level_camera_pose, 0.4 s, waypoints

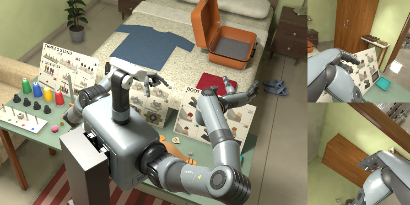R 383 788 972, 25 -4 97, 97 2 -25, 96, tips 17 -13 122, 29 106 123, 6 107 125, -18 107 121. L 85 1133 1303, 53 63 -56, -79 12 -61, 71, tips 17 13 122, 29 -105 124, 6 -44 75, -13 -40 67. Base. Camera 1498, 4 69 73, 100 -6 0
R596697493525496597597502475096t500500500i500500500m500500500r500500500 L521783576553563444421512439071t500500500i500500500m500500500r500500500 B500500500

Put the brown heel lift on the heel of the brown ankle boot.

L515792572545557431421489439071i500501500m500500501
